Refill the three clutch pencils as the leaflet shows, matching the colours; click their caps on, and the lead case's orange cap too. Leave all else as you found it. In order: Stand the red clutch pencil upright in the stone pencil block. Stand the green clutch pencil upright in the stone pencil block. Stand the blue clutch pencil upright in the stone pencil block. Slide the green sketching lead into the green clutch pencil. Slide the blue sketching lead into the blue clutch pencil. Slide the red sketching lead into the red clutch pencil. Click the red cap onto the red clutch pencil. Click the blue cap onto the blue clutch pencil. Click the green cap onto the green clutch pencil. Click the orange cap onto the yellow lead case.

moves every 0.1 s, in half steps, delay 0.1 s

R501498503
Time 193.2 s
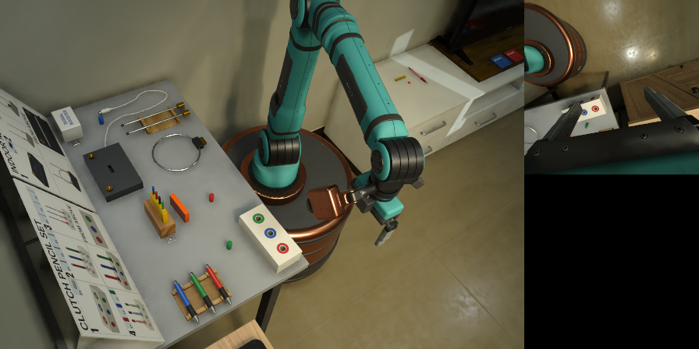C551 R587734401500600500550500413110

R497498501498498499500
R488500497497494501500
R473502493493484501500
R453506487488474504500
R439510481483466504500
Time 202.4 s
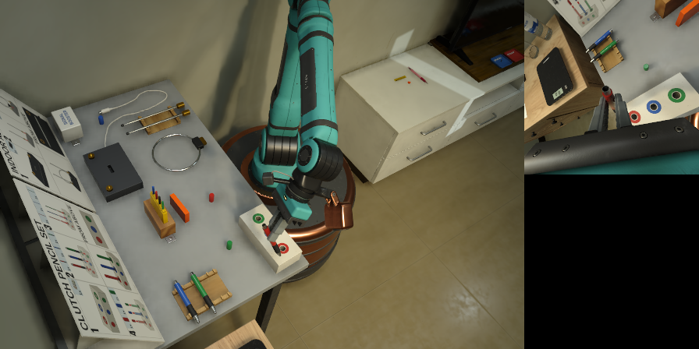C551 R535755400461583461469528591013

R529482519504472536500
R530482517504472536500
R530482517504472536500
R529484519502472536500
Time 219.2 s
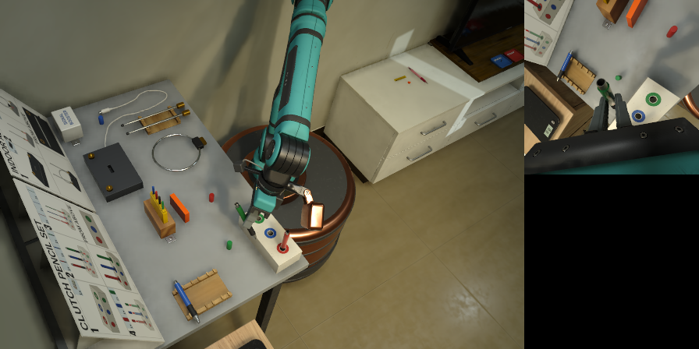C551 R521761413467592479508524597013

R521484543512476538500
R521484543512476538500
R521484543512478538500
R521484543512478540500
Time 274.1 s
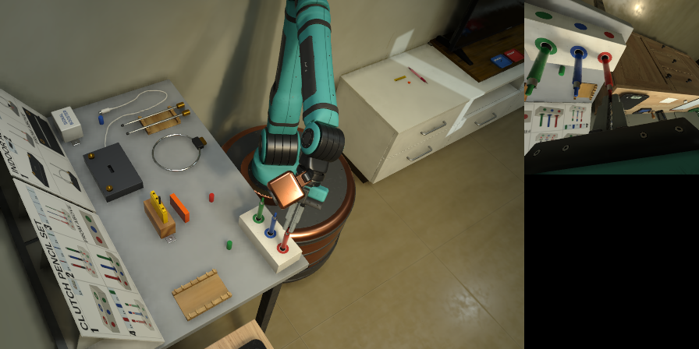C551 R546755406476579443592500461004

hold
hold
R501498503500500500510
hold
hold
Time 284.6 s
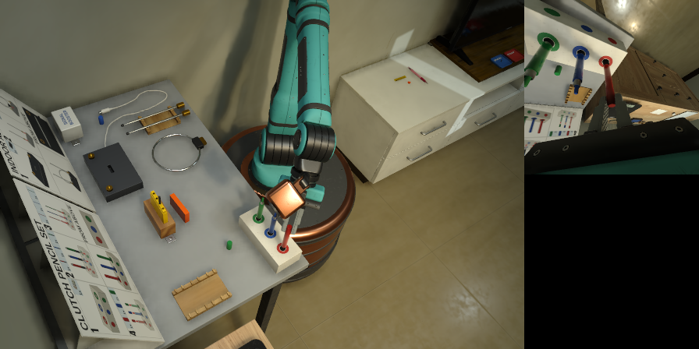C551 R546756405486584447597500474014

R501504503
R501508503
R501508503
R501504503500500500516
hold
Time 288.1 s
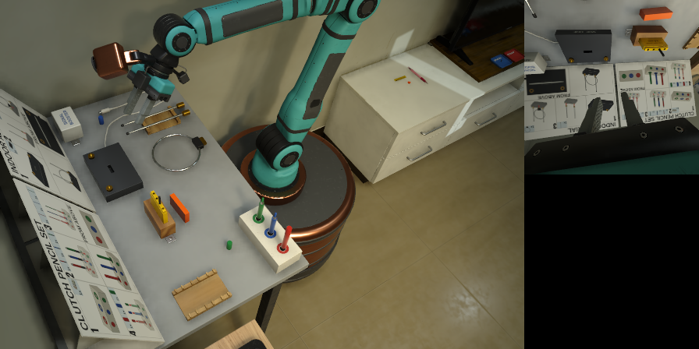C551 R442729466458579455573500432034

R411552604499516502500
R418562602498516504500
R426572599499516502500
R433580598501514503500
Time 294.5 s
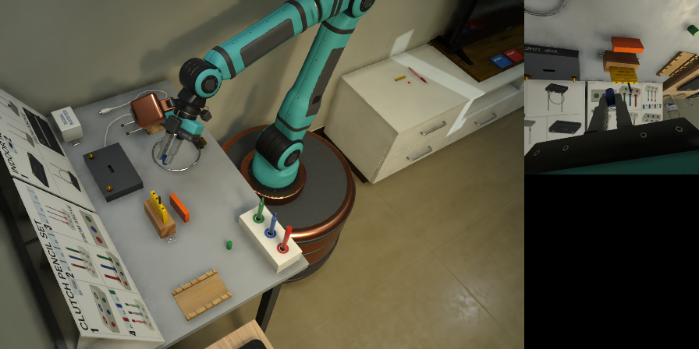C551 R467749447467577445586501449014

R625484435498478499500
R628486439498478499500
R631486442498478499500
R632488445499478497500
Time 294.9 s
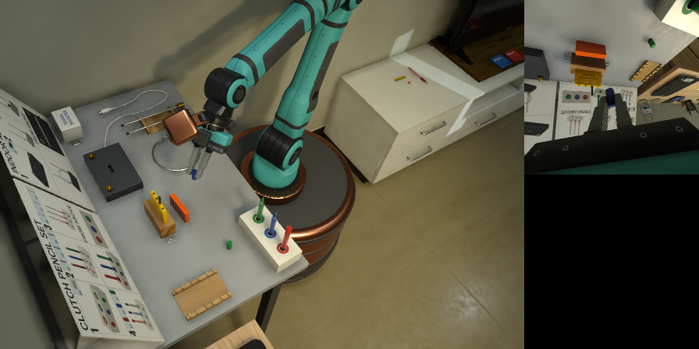C551 R488746435474577442592501460014

R633490447499478497500
R634492450499478497500
R636494455499476497500
R638496460499476497500
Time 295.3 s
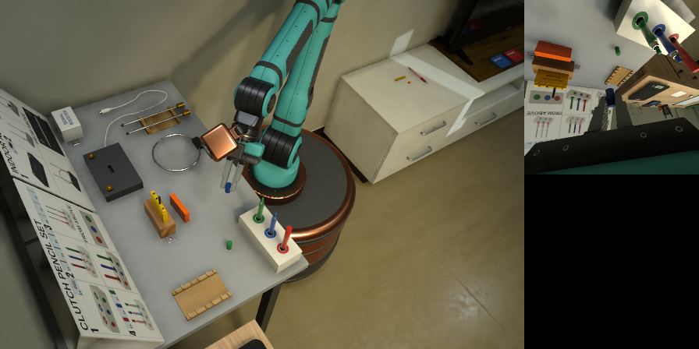C551 R510745425481577439596501472014

R635502468499478497500
R615510474499480497500
R591520480499484497500
R555526488
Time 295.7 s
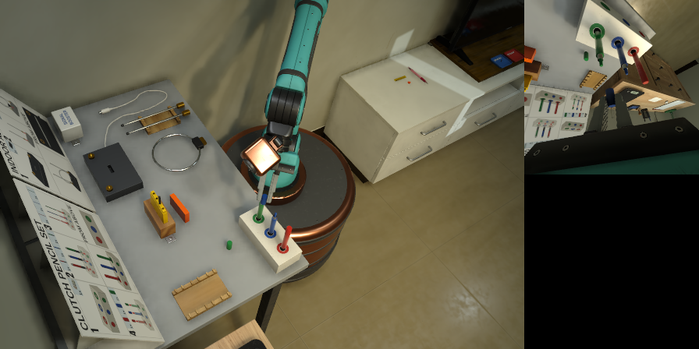C551 R532745418489577437599501484014

R528528495
R509520499
hold
R502502501
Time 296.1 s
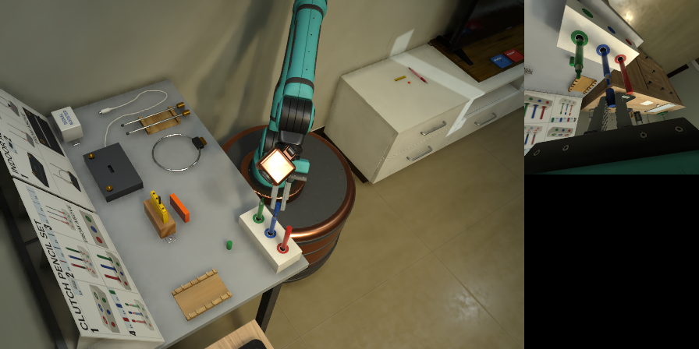C551 R539749417492576436599500488014

hold
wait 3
R502504501
R502508501501500503500
R503516499
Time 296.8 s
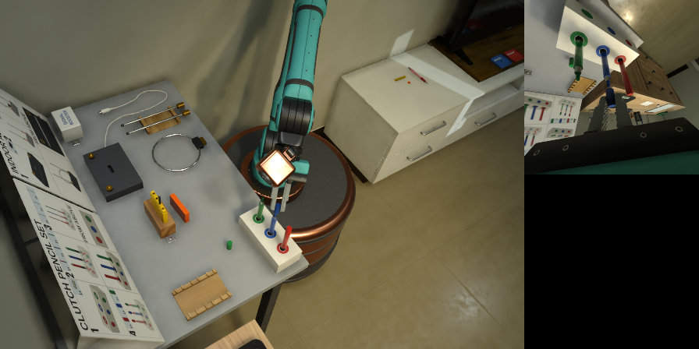C551 R539750417493577436599500488014

R502522501
R502522501
R502518501
R502512501
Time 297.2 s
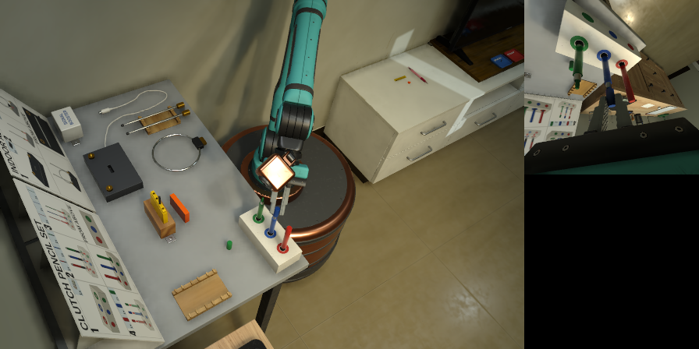C551 R539754416492577436599501488014

R502510501
hold
hold
hold
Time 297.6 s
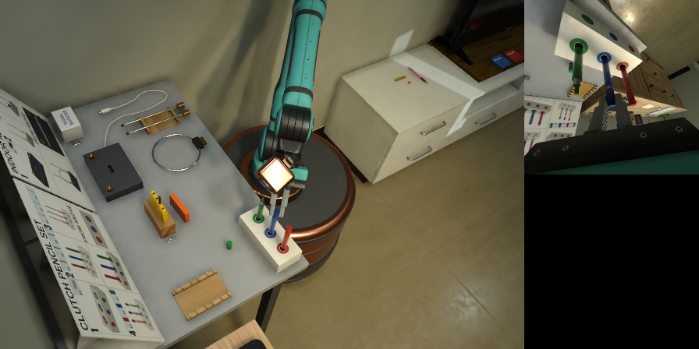C551 R539756416492577436599501488014

R501504503
R502510501
R500514500
R501514498
R501510498
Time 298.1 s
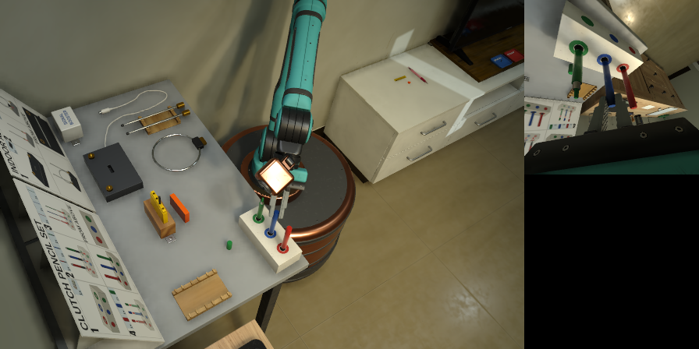C551 R539757416492577436599501488014

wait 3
R500504500
R502498501
R502492501
R502488501
hold
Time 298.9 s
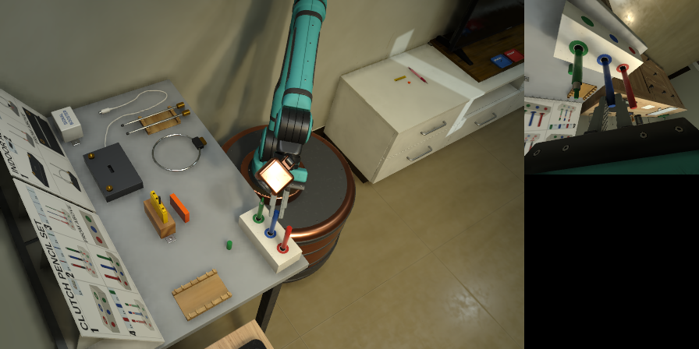C551 R539757416492577436599501488014

R501492503
hold
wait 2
R502504501
R502508501
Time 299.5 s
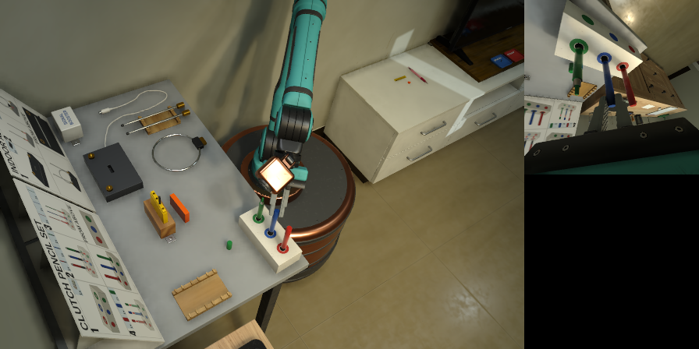C551 R539756416492577436599501488014

R502508501
R502504501500500500516
hold
hold
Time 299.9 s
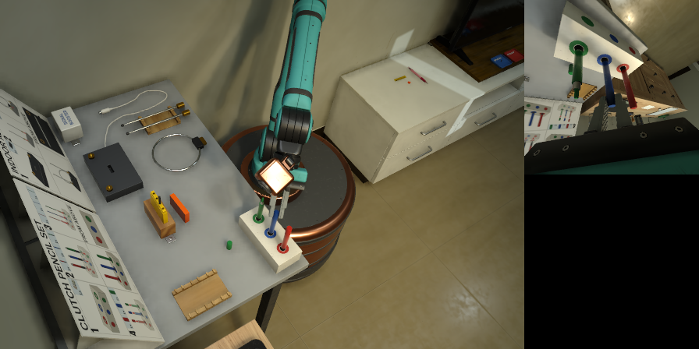C551 R539757416492577436599501488014

hold
hold
hold
R502482501
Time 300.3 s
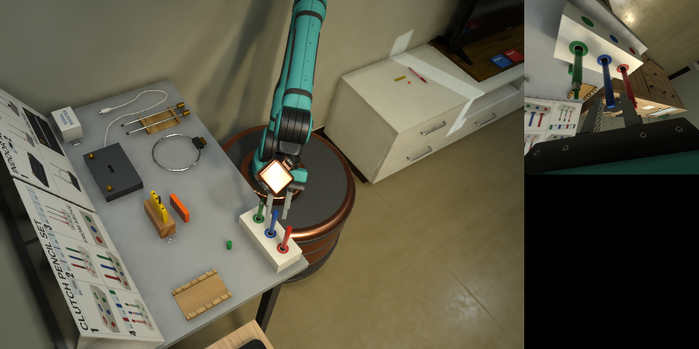C551 R539757416492577437599501488030

R497468497500498500504
R484454476500492500500
R465454453500486500500
R441466430500478500500
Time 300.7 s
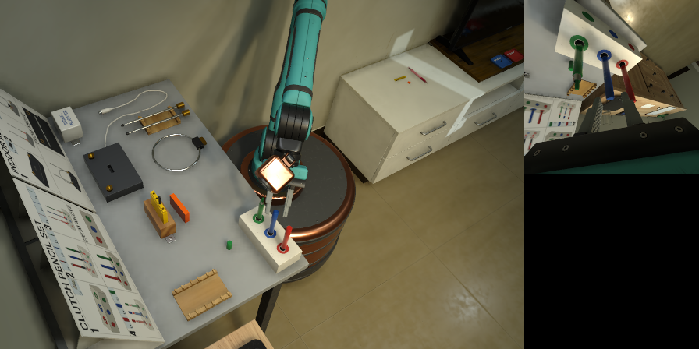C551 R538753415493577436599501489034

R422488422500470500500
R409518442502462501500
R405542473500460500500
R420570516500462500500
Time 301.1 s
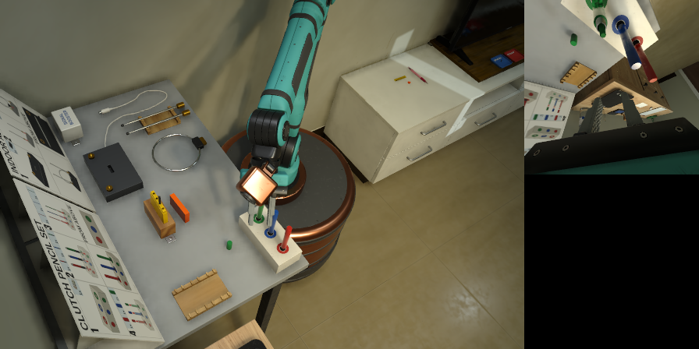C551 R526750403503577437600500506034

R439590542500468500500
R460602555500476500500
R472600551500482500500
R485582537
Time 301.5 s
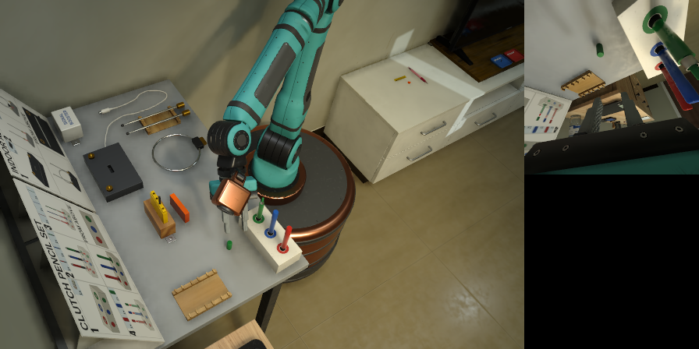C551 R514764408517577439597500526034

R493560521502494501500
R499532508
hold
hold
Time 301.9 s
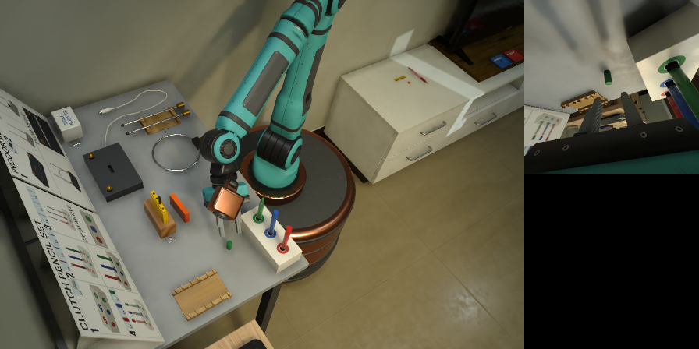C551 R512777413520578440595500531034

hold
hold
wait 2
R504510495
R505522489
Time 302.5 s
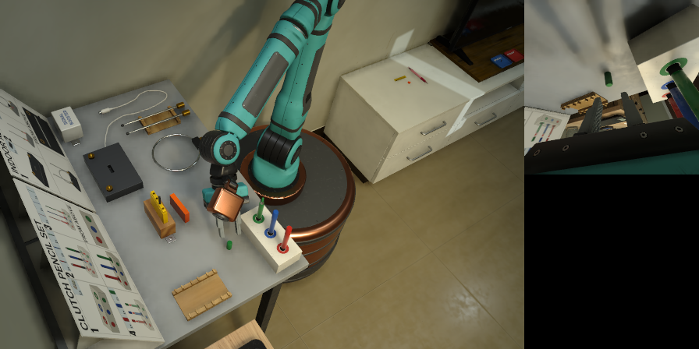C551 R512777413520578440595500531034

R505540487
R505548489499500502500
R504548495
R503538499
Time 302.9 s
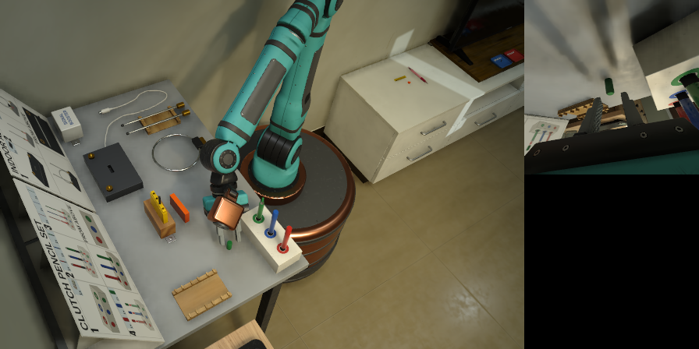C551 R512784410519578440595500531034

R501522503
hold
hold
hold
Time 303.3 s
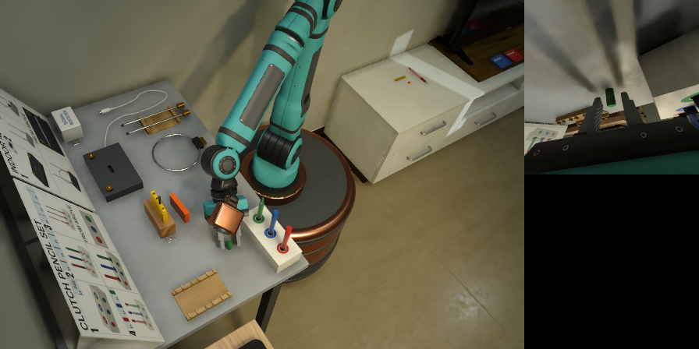C551 R513788410519578440595501531034

R500498500500500500466
hold
hold
hold
hold
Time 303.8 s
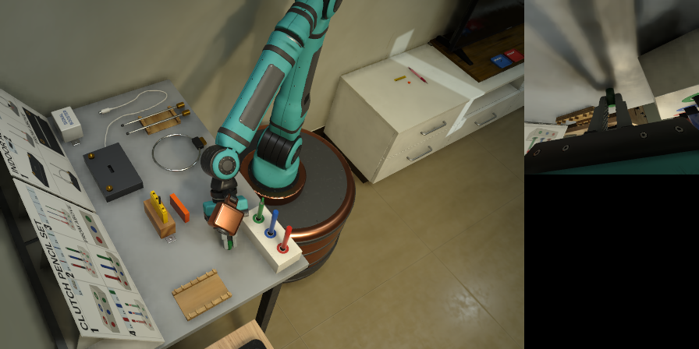C551 R512788410519578440595501531014

hold
R501484503
R502468501
R501440498
R502418494500502500500
R506396481
